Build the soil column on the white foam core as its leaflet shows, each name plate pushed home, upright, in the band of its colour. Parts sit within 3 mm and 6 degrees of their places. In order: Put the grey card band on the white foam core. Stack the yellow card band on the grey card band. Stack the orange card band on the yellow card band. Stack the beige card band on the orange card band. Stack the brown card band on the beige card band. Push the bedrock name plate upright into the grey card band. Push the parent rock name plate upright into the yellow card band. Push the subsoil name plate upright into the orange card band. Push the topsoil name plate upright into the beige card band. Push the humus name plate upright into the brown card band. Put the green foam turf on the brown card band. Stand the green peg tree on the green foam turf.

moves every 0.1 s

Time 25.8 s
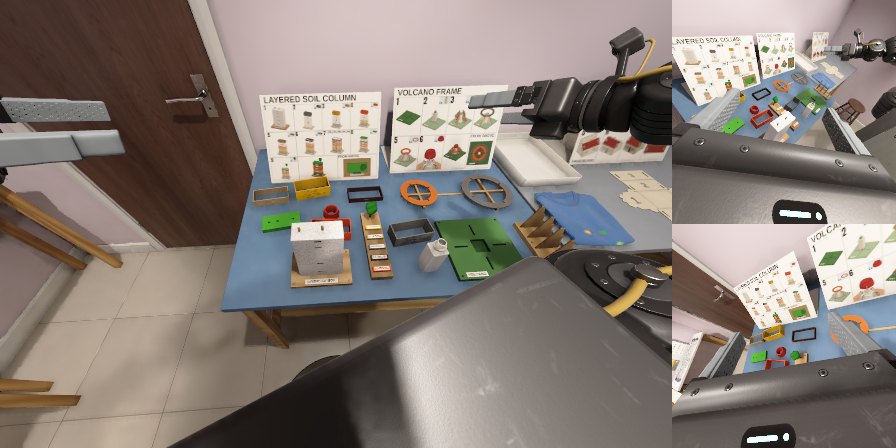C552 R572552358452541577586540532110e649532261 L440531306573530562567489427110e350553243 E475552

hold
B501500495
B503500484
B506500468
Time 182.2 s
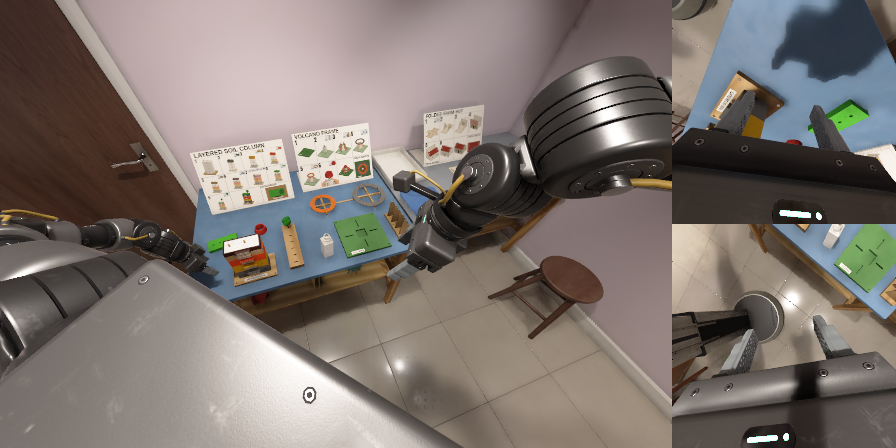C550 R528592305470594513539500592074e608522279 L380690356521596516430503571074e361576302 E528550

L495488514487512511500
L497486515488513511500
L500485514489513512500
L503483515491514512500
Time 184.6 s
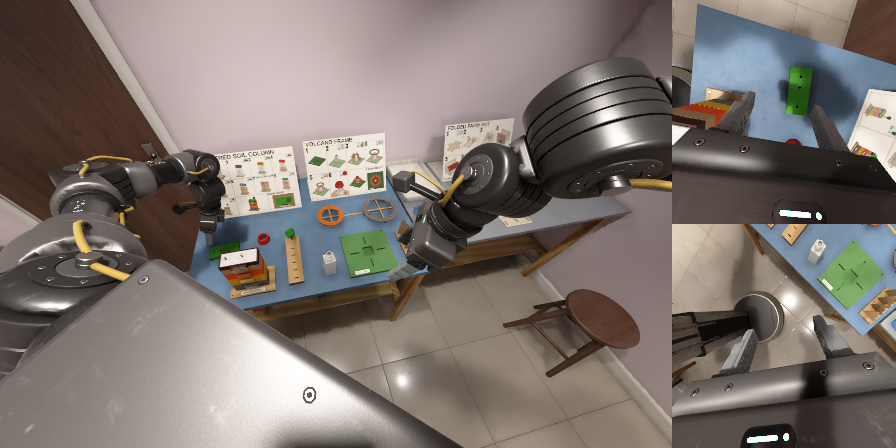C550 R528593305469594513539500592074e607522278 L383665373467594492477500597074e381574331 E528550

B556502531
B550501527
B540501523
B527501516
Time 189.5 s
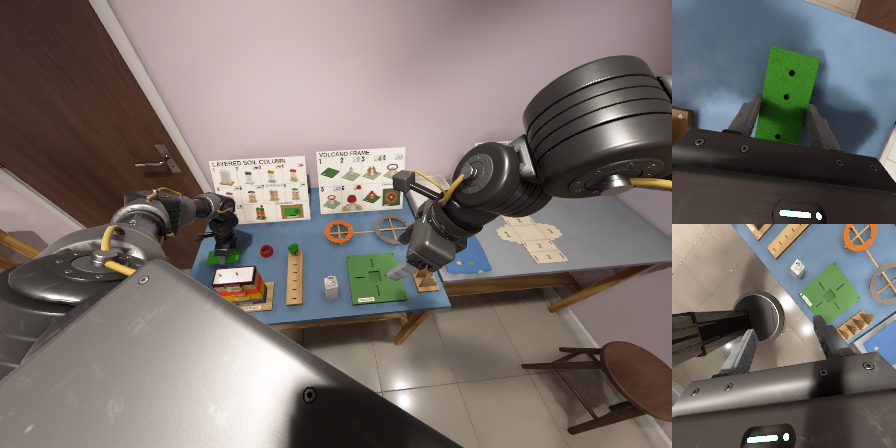C550 R528592305470594513539500592074e608522279 L382702373466594496487500599057e394593333 E528550

L500481501500520500500
L501480501500521500500
L502478500500521500500
L504476497500521500500
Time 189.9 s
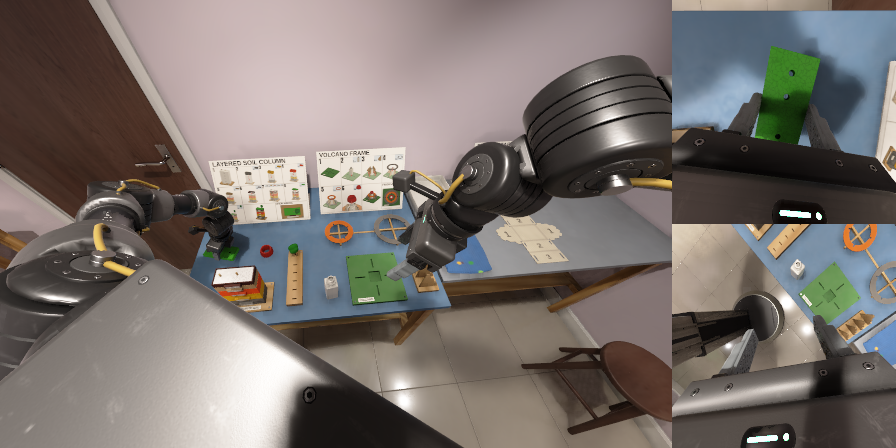C550 R528592305470594513539500592074e608522279 L382693374466594507520500598057e385584330 E528550

L505474496500521500500
L506473494499520500500
L506473494499520500500
L507474494500521499500
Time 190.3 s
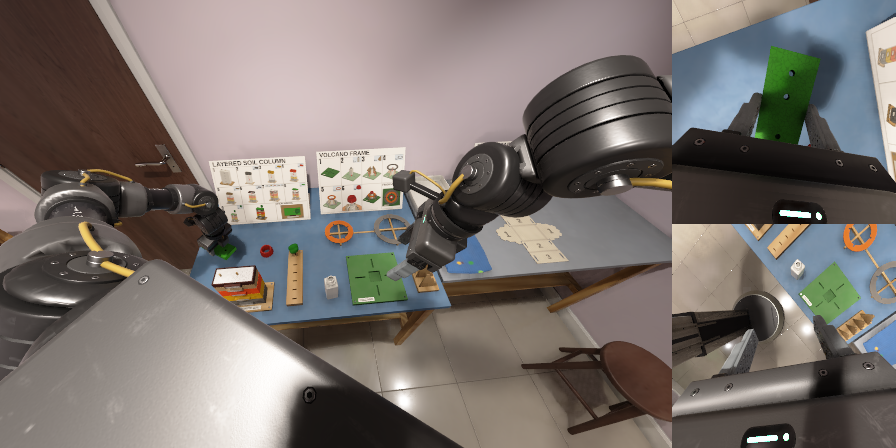C550 R528592305470594513539500592074e608522279 L384683372469594515544500590057e376574326 E528550

L507473495500521499500
L507474494500520500500
L507477494500520500500
L507480494500521500500
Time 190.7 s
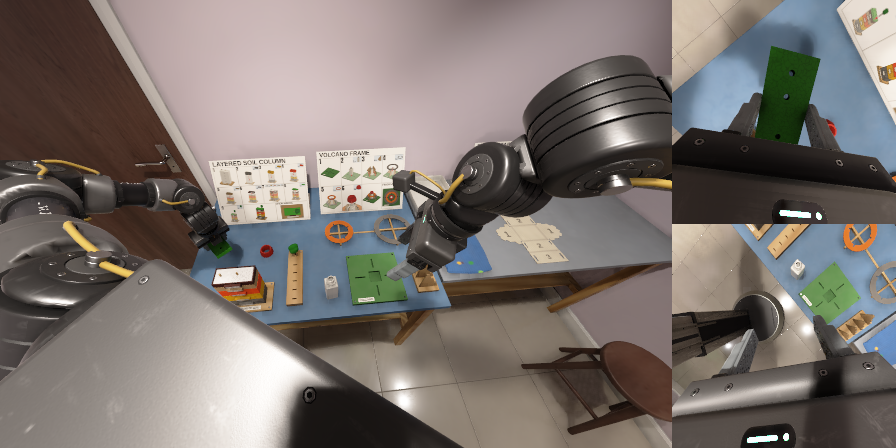C550 R528592305470594513539500592074e608522279 L387671369476594525572500570057e369565320 E528550

L507483494500521500500
L507486493500521500500
L507489493500521499500
L507491493500520499500
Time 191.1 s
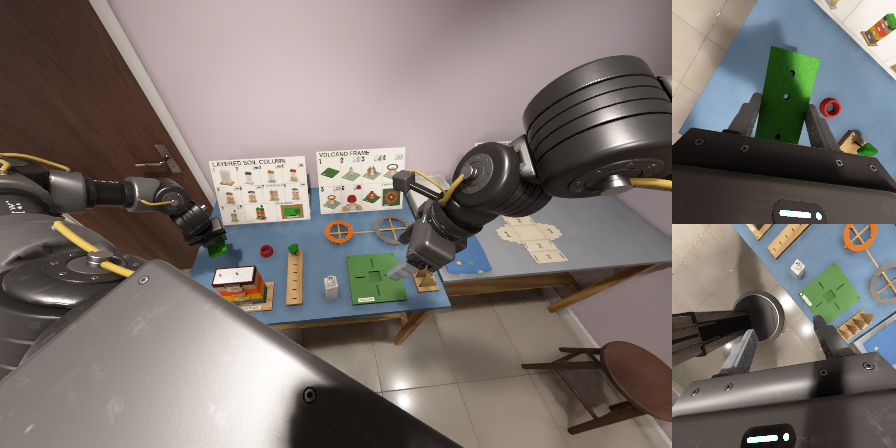C550 R528592305470594513539500592074e608522279 L390665367484594531589500545057e364559315 E528550

L508492493500520500500
L508493493500521500500
L508493493500521500500
L507493493500521500500
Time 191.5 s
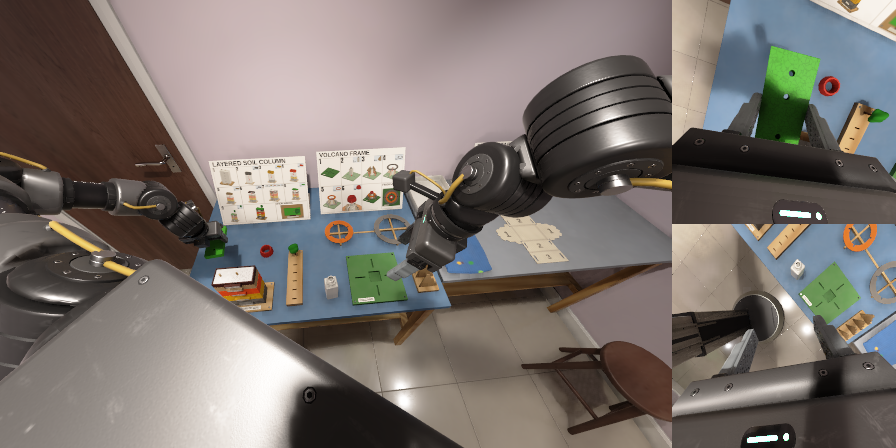C550 R528592305470594513539500592074e608522279 L393662364494594534598500517057e362554311 E528550

L508493493499521499500
L507493493500521500500
L508494492500520500500
L508494491500520500500
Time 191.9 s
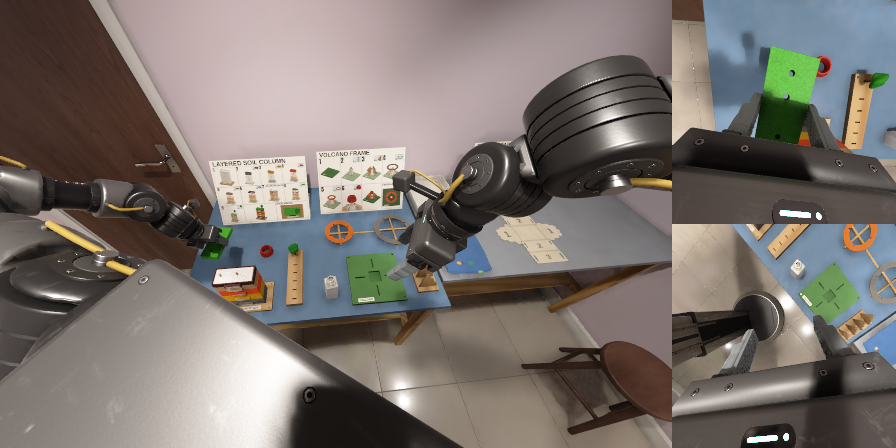C550 R528592305470594513539500592074e608522279 L396660361503594534600501491057e360550308 E528550

L508493492500521499500
L507493492500521500500
L507494492500521500500
L508494492500520500500
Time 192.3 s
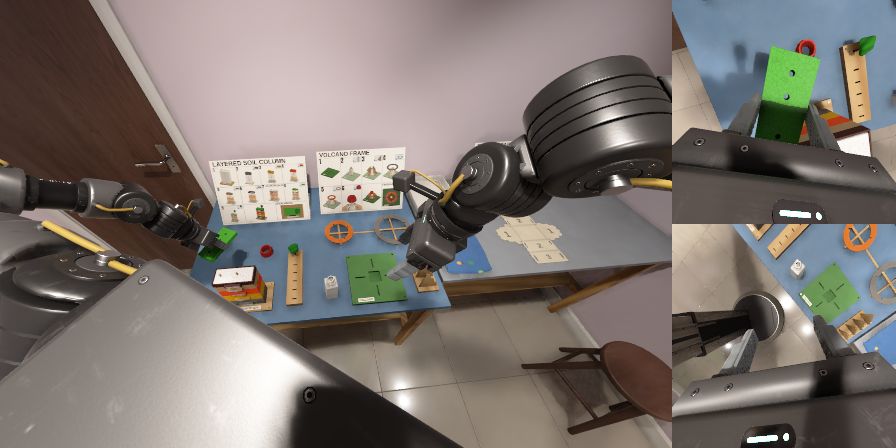C550 R528592305470594513539500592074e608522279 L400657358514594531591500459057e359546305 E528550

L508493492500521499500
L508493491500521499500
L507494492500520500500
L507495492500520500500
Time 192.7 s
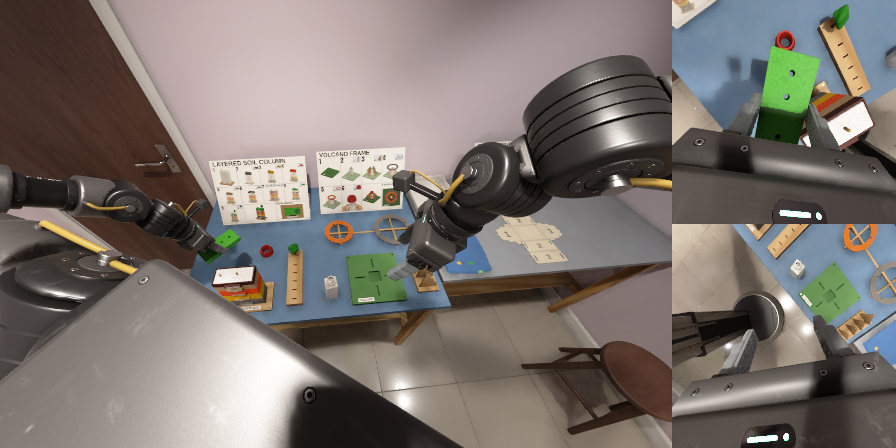C550 R528592305470594513539500592074e608522279 L403654354523594526575500434057e358544303 E528550

L507496491500521500500
L506497491499521500500
L507499491499520500500
L507500491500520500500e500503501
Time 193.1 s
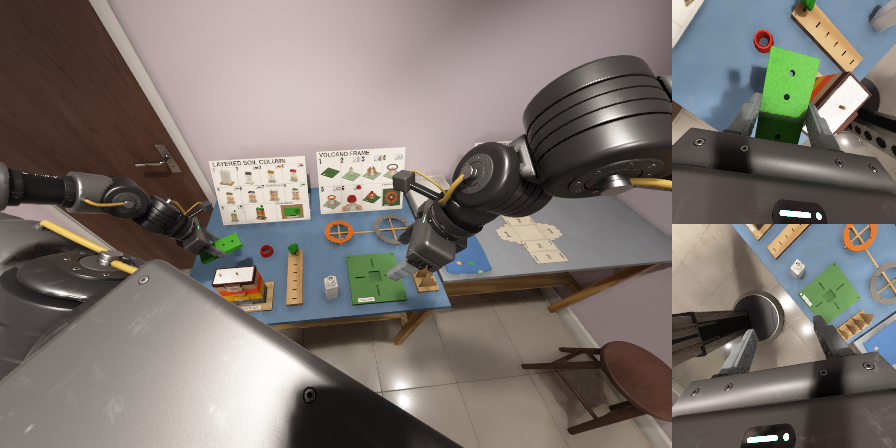C550 R528592305470594513539500592074e608522279 L405653351529594518552500415057e358543303 E528550

L507501490500521500500e500505501
L507501491500521500500
L506502490500521500500
L506501491500519500500
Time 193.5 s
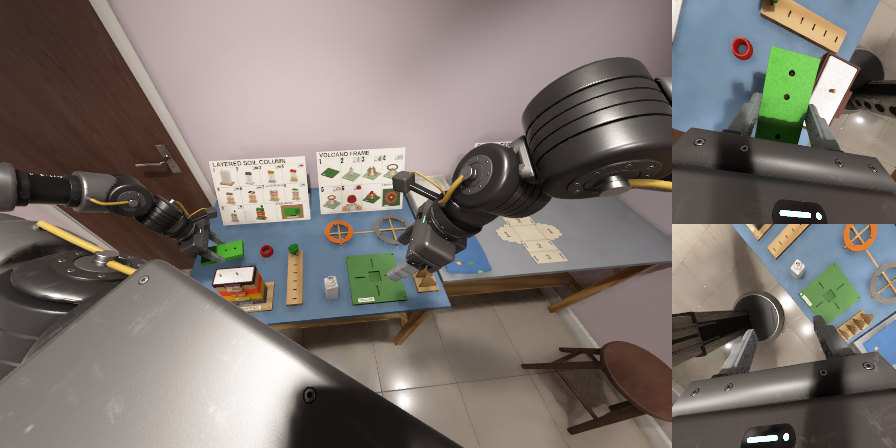C550 R528592305470594513539500592074e608522279 L408654347533594509525500403057e358545304 E528550

L505501493499516500500
L504501495499511500500
hold
hold
